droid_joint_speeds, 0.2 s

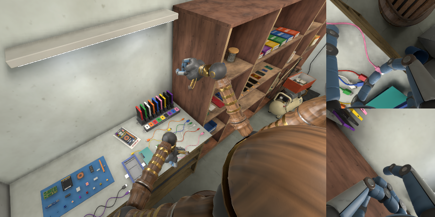R joints 2 9 -7 130 -4 -74 4, 751 -210 469, 91 0 -42, 42 0 91, 0, tips 0 33 117, 22 0 179, 1 -8 151, -22 0 179. L joints 57 39 -117 102 34 -83 62, 477 101 15, 0 0 -100, -100 -1 0, 6, tips 0 12 161, 130 0 170, 0 -13 161, -131 0 170. Torso joints 643. Base. Camera 138 368 1020, 55 -38 -74, -59 -80 -3

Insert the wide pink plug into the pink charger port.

[0.00, 0.01, 0.00, 0.00, 0.00, -0.01, 0.00, 1.00, 0.000, 0.000, 0.000, 0.000, 0.000, 0.000, 0.000, 0.000, 0.000, 0.000, 0.000, 0.000, -0.18, 0.31, 0.05, 0.30, 0.26, -0.12, -0.39, 1.00, 0.000, 0.000, 0.000, -0.027, 0.000, 0.018, 0.000, 0.000, 0.000, 0.006, 0.000, 0.002, -0.004, 0.000, 0.000, 0.00]
